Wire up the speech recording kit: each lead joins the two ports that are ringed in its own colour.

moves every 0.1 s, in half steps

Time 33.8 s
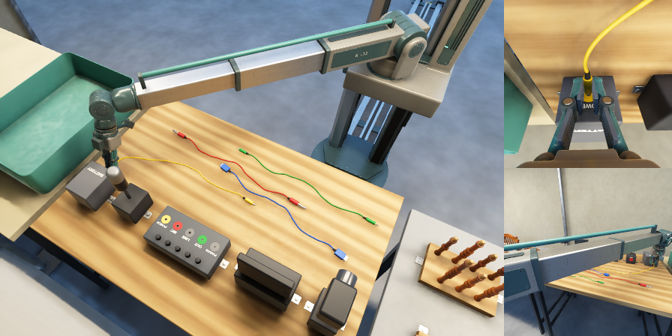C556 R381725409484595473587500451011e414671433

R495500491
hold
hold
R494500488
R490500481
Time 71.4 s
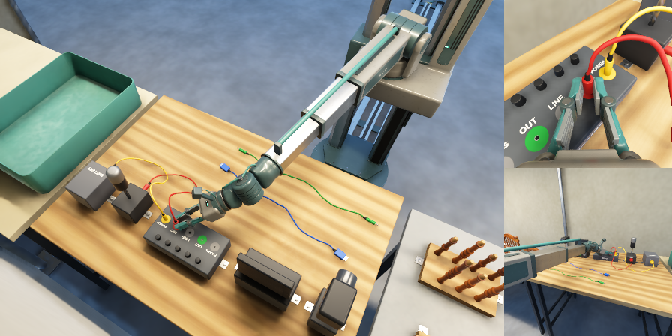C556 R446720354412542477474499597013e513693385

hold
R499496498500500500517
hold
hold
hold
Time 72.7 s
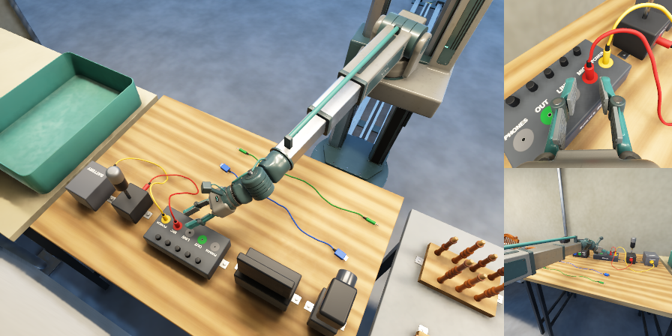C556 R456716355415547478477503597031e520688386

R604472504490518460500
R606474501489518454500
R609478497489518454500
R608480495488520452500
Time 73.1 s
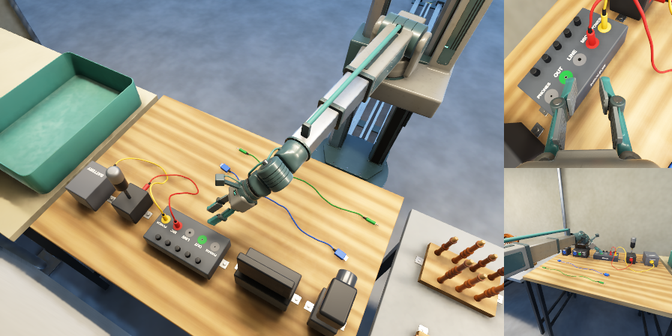C556 R473712356427566483489513599031e530675385

R609484493489520454500
R611486487488520452500
R610488485488520455500
R611490483487520453500
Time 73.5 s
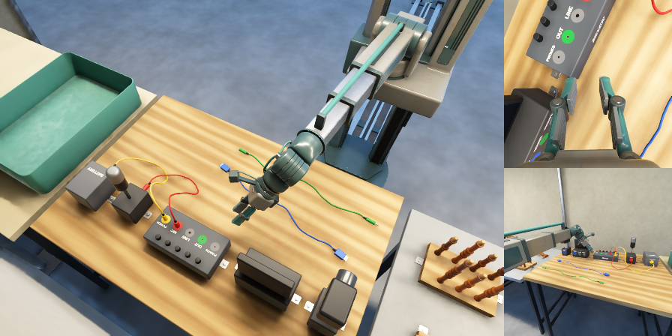C556 R491709354445582485505521598031e537665383

R610492481488520452500
R609494479488520452500
R610496477489520454506
R610498477489520454500
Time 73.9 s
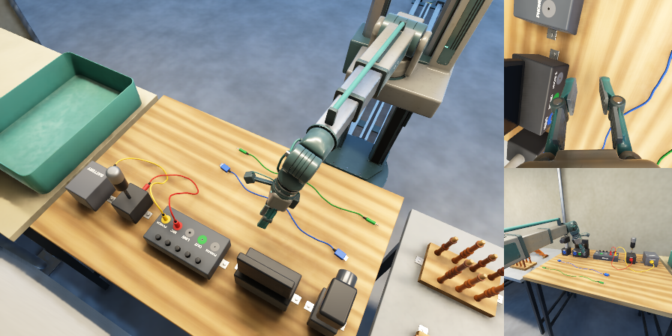C556 R509708351466593484522524595031e542658380

R610500477489520454500
R609504475488518452500
R610506472488518452500
R609508470487520453500
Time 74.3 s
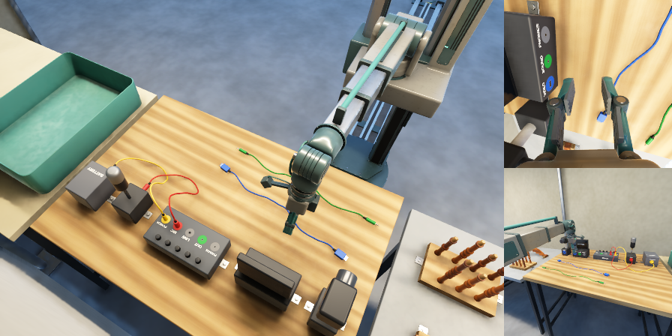C556 R528709346489598481538522590037e546656378

R606510469487520453500
R606512469488520452500
R605518468488518452500
R605524468489520454500
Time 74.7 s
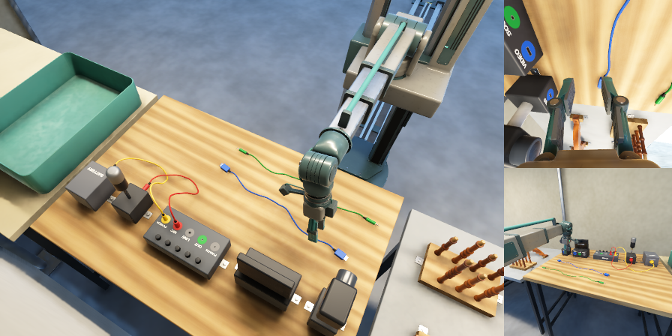C556 R545711341513596474552516584037e550658377

R599534469489520454500
R591542471489520454500
R573544475488518455500
R549544481488516459500
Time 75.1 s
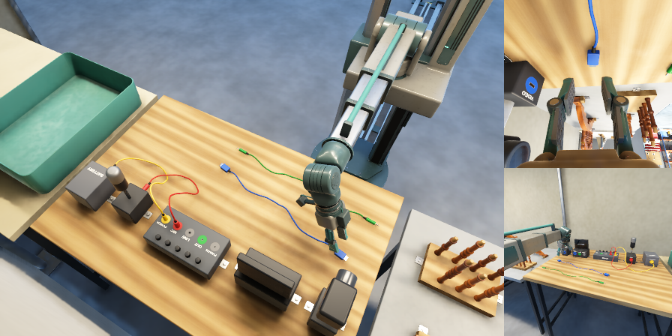C556 R559718337533588466564506576037e553667377

R526534489490514467500
R512522496493508479500
R504512498
R502506499500502496500
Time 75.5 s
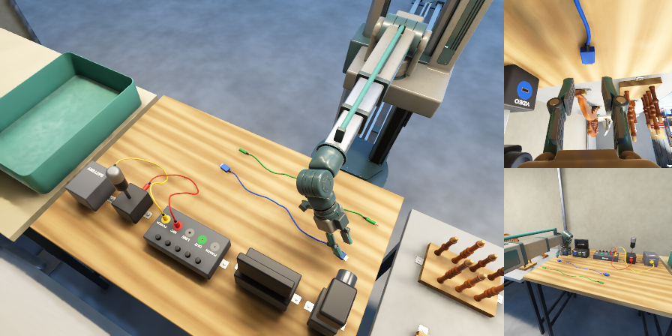C556 R562722336541582461568501573037e551674379

R500502500
hold
hold
hold
R500514500500498500500
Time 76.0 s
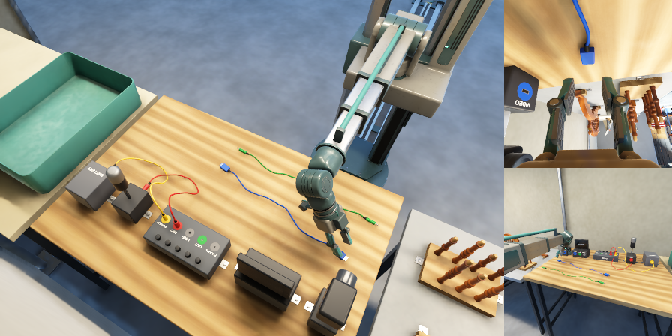C556 R562722336542582461569500573037e551675379

R500528500500496500500
R500544500
R500550500500496500500
R500550500
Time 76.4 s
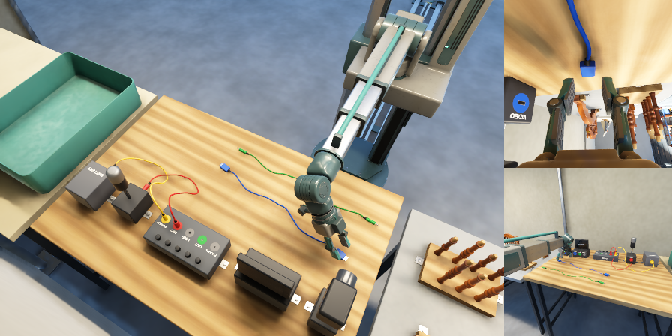C556 R562729336543582462567500574037e551680379

R500542500
hold
R500514500
hold
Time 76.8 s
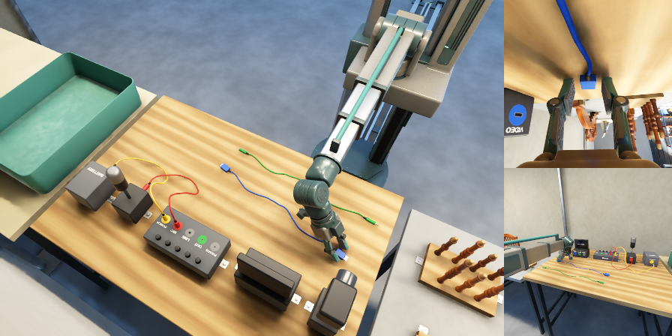C556 R562733336543582462567500575037e550684379

R500502500500500500463
hold
hold
hold
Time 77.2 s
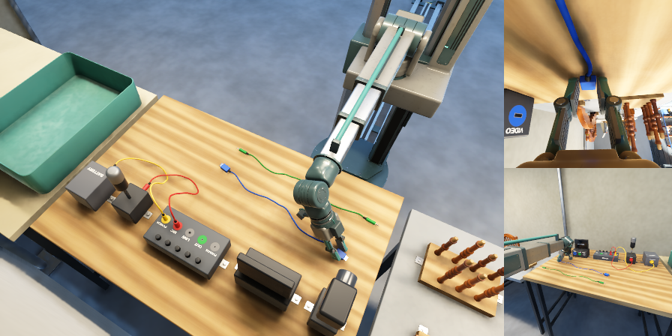C556 R562733336543582462567500575021e550684379

hold
hold
R500498500500502500500
R500494500500508500500
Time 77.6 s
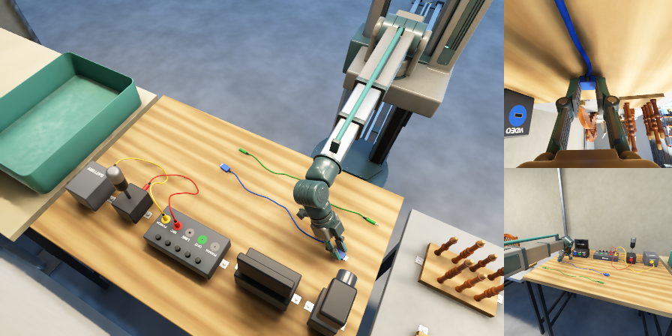C556 R562733336543582462567500574020e550684379

R499488498500518500500
R500478500500530500500
R500470500500540500500
R503462501500548500500
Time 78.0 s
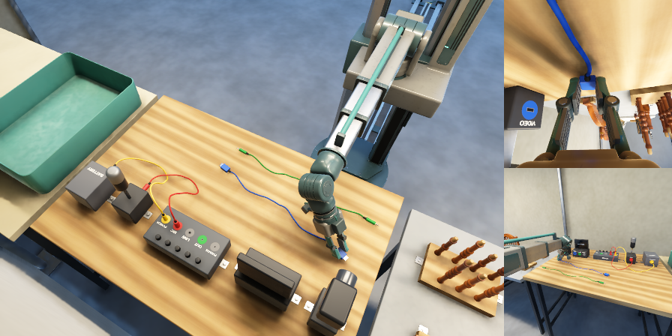C556 R562729336536582455579500562020e553682382

R505458502498550501500
R511458503498552501500
R516458505498552501500
R521464505500552500500
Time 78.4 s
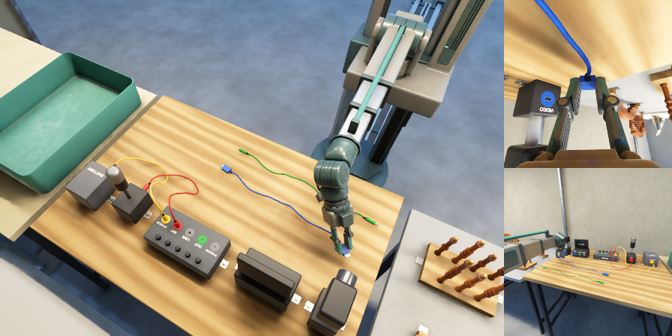C556 R563723336521582447593500536020e562676388

R525468505500550500500
R529478499500550500500
R532490492500550500500
R526504480500552500500
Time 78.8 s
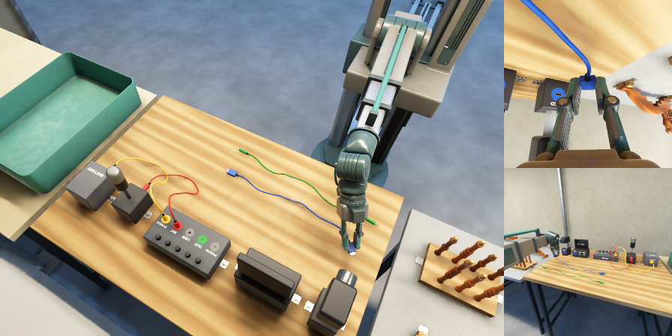C556 R568719336505582443600500509020e574672391

R514514470500552500500
R501520463498552501500
R491520462498552501500
R486518464500552500500
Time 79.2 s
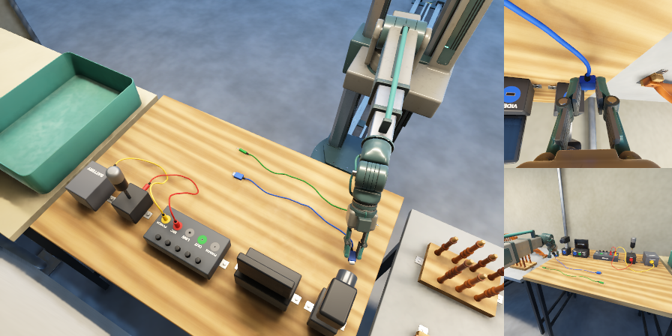C556 R568722330488582444598501479020e583675386

R484514465499550498500
R483510473500546500500
R487508480500540500500
R492504489500530500500
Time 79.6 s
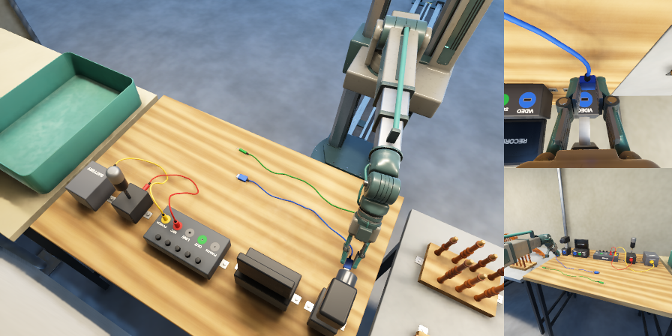C556 R566724326474582449590500456020e588676379

R495504496500518500500
R499502498
R500500500500504500500
hold
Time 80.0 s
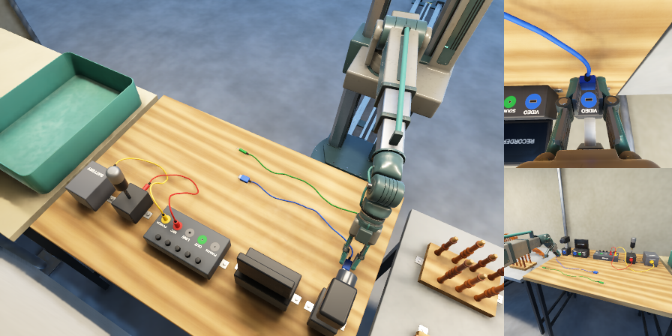C556 R565724325471582450587500450020e589677377

R500500500
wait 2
R489500479
R477500460
R463500438
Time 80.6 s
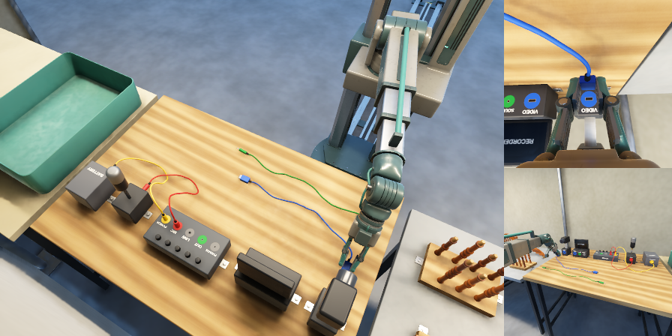C556 R564724323471582450587500450020e588677375

R458500429
R461500435
R466500443
R473500458
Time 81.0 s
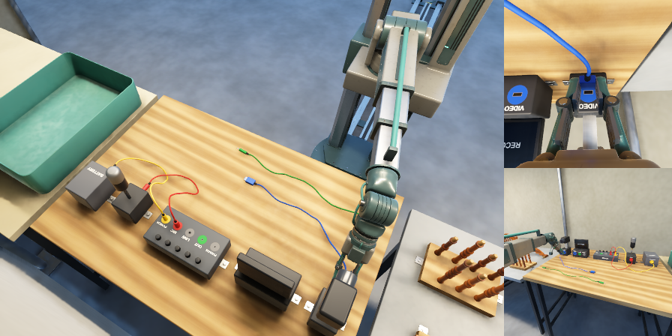C556 R558724312471582451587500450020e582677364

R480500465
R482500469
R481500467
R484500470
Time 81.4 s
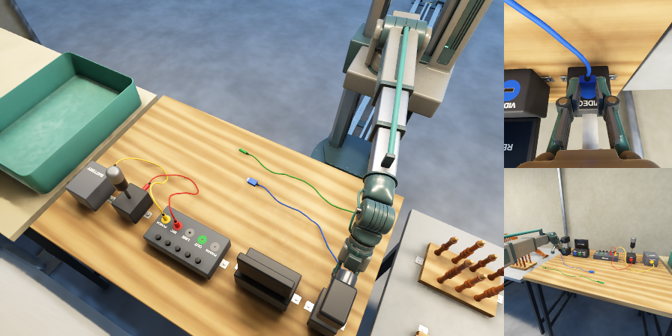C556 R555724308472583451587500450020e579677359

R489500479
R494500489496500502500
R500500500
R501500502
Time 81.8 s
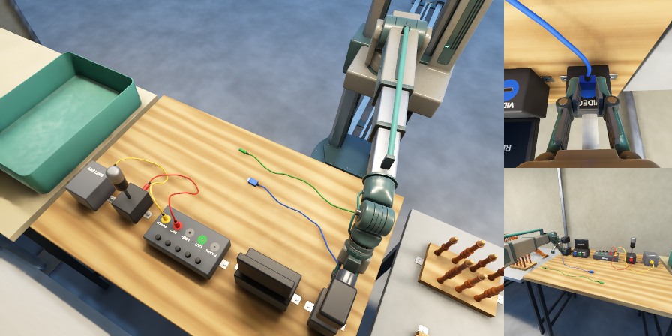C556 R555724307472583452586500450020e579676358

R501500502
R501500502
hold
hold
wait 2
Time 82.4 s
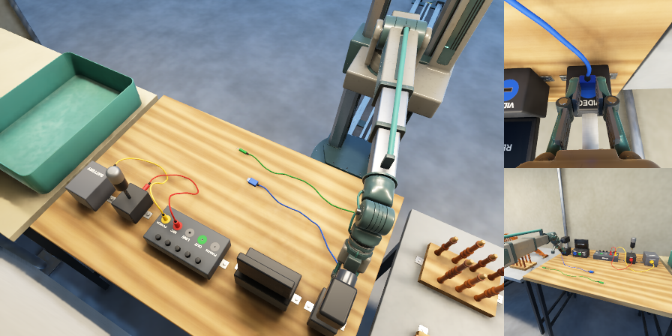C556 R555724308471582451586500450020e579677359

R502498504
hold
hold
R503498505500500500517
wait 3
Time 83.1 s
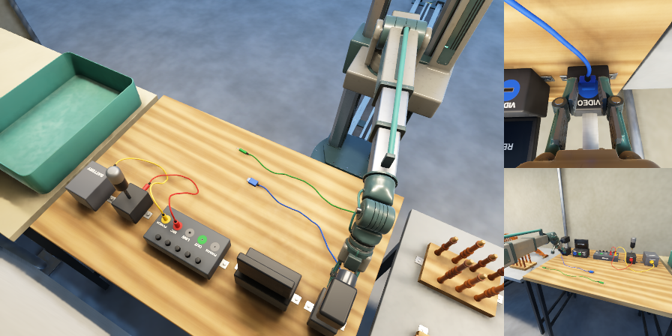C556 R555724308471582451587500450033e580677360

hold
R499502498
R502494504
R506484511
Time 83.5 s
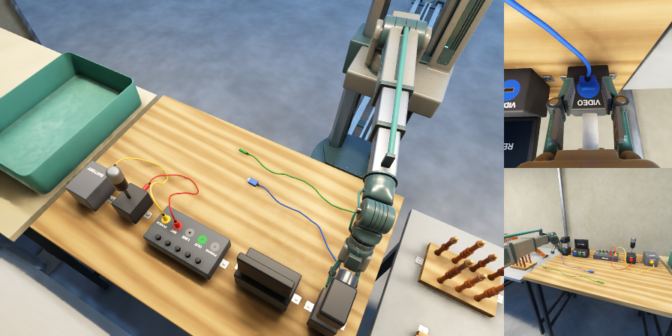C556 R556724308471582451586500450037e580677360

R508462528500504500500
R508438550502512499500
R500422572501524497500
R488418590502536495500
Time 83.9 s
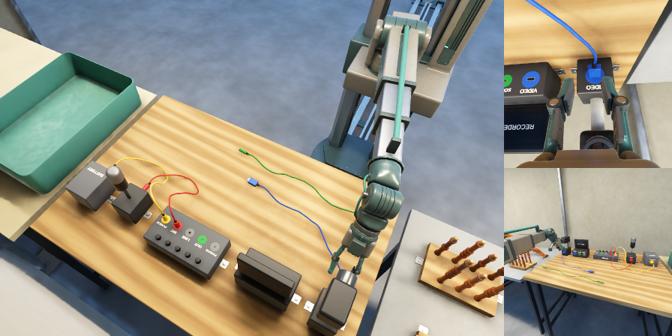C556 R557716315469583453584500445037e582669365

R473422600502544495500
R462430604502548495500
R450438607502550495500
R442448609502550495500
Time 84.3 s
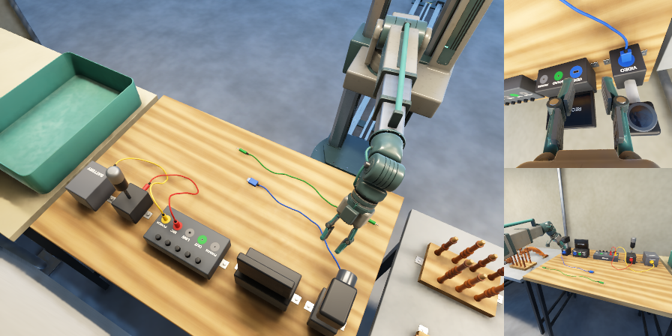C556 R551704331461584462567498426037e582658376

R434458611502550495500
R430466611502550495500
R425474611502552495500
R422480611502552495500
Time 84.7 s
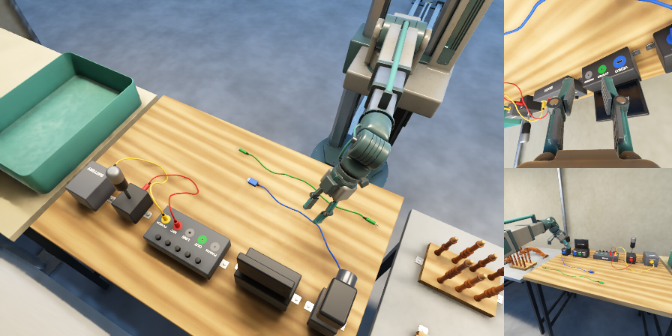C556 R538697352454586476540496408037e576652387

R419488608503552496500
R418496606503550496500
R415504605502550495500
R415512605502550495500
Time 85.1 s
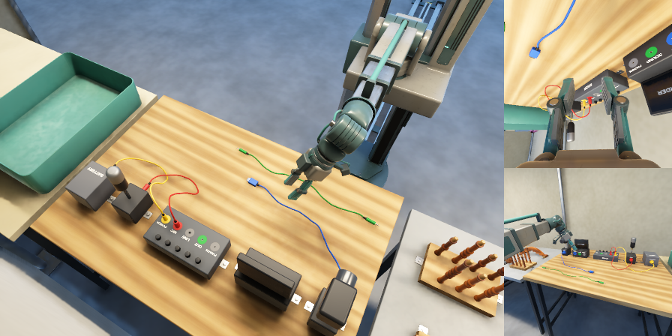C556 R525696370452587491512496401037e566651395

R414522604502550495500
R415532601503550494500
R417546595502550495500
R422560588502550495500
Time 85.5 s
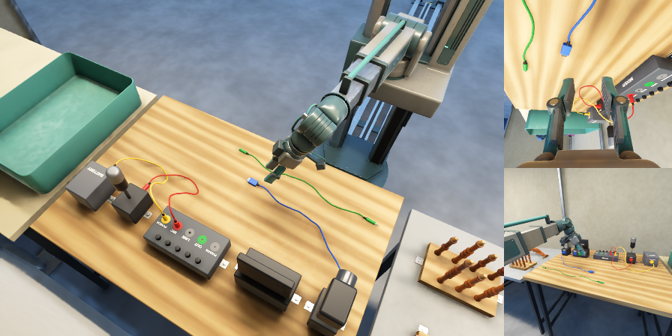C556 R513701384454589503487497401037e553654402

R432576576502550495500
R444590561503550494500
R460590544502548495500
R476578528503544496500
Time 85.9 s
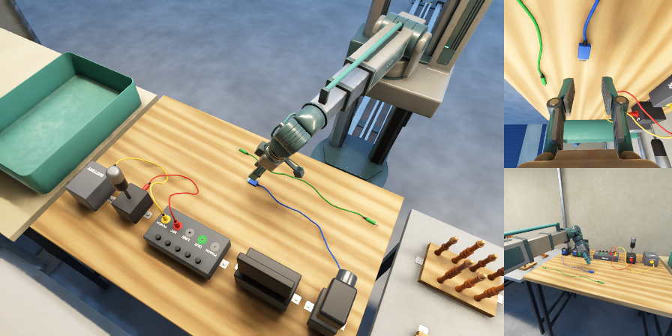C556 R502716396461590517457499410037e541664405

R490554515501536497500
R497532506501524497500
hold
R500506500
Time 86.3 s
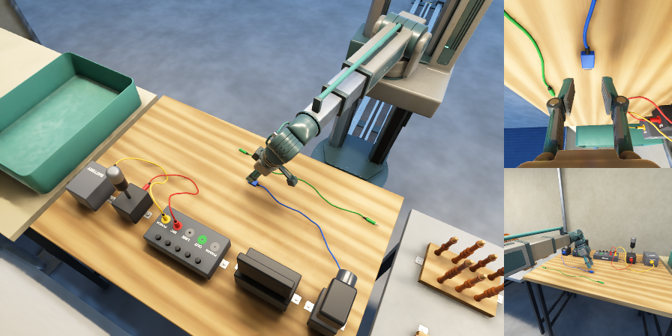C556 R501722397465591523446500416037e538670403

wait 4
R499500498
hold
hold
hold
R500514500
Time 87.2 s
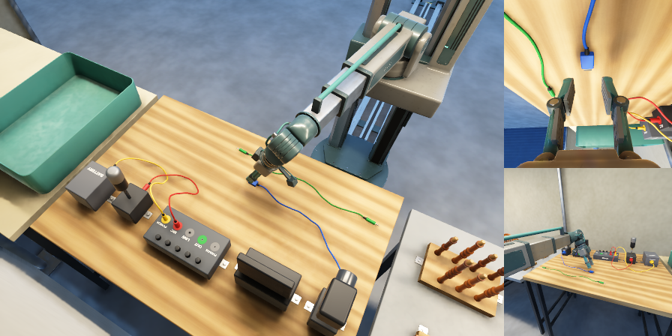C556 R501722397465591523445500416037e537670402

R499530498
R499544498500502500500
R499550498
R500548500
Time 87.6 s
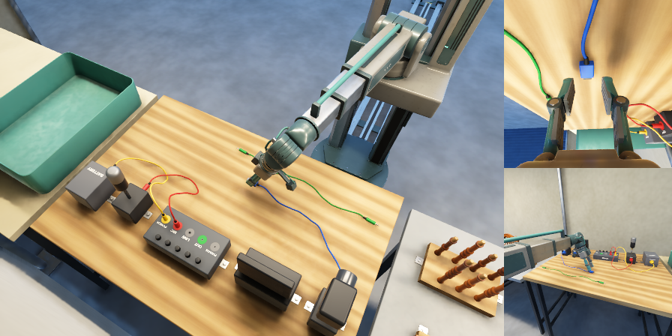C556 R501726396465591523445500417037e537675402

R500540500
R500528500
R500514500
hold
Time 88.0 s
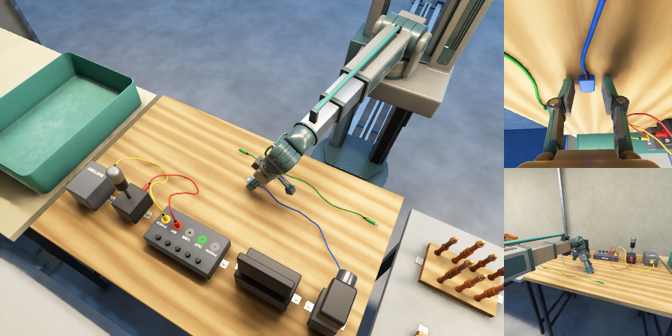C556 R501733396465591523444500417037e537680402

R500500500500500500463
hold
hold
hold
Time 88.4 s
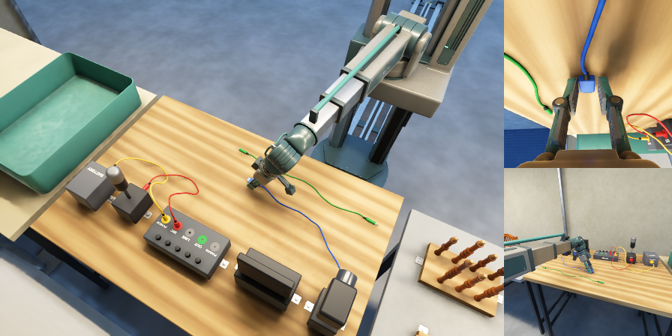C556 R501733396465591523444500417021e537680402

hold
hold
R500498500500498500500
R502490499500492500500
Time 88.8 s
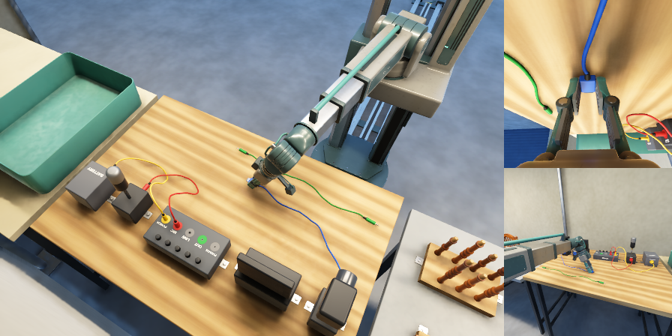C556 R501733396465591523445500417020e537680402

R503480496500482500500
R511462487500470500500
R523450475500460500500
R535448459500454500500
